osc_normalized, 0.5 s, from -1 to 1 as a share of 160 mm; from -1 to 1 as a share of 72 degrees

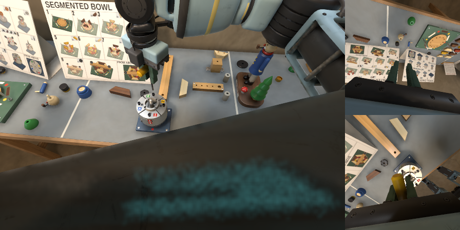R 448 -38 199, 0 0 -100, -79 -62 0, 18. L 467 380 315, 58 -1 -82, 30 94 19, 21. Base. Head -15 60. Camera 110 -17 540, 48 -13 -87, -26 -97 0

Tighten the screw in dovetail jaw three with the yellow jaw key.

[0.005, -0.002, -0.021, 0.001, 0.002, 0.670, 1.00, 0.000, 0.000, 0.000, 0.000, 0.000, 0.000, 0.61, 0.000, 0.000, 0.000, 0.000, 0.000]
